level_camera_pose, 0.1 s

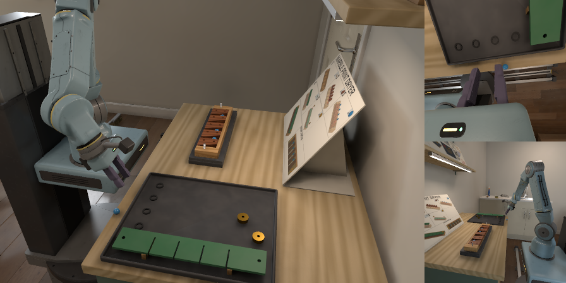R -207 483 597, 46 89 -6, -15 1 -99, 27. Base. Camera 575, 1 53 85, 100 -2 0
R448621399546589494485501401027 B500500500

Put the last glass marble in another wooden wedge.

R444624393546589493483501402027
